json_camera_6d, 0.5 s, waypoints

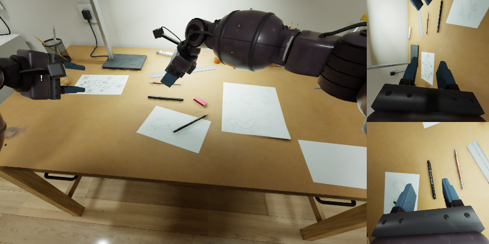R -49 -158 590, -56 49 66, 14 -73 67, 58. L -269 -110 431, 45 -15 88, -14 96 23, 43. Camera 446, 0 -67 -75
{"right": {"position": [-0.049, -0.158, 0.590], "rotation": [-0.813, -0.471, -0.341, 0.145, -0.732, 0.666], "gripper": 0.058}, "left": {"position": [-0.269, -0.110, 0.431], "rotation": [0.881, 0.228, -0.414, -0.139, 0.962, 0.234], "gripper": 0.043}}

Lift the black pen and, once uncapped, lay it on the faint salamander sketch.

{"right": {"position": [-0.056, -0.160, 0.596], "rotation": [-0.828, -0.460, -0.320, 0.145, -0.728, 0.670], "gripper": 0.058}, "left": {"position": [-0.267, -0.110, 0.431], "rotation": [0.879, 0.145, -0.454, -0.056, 0.977, 0.204], "gripper": 0.043}}
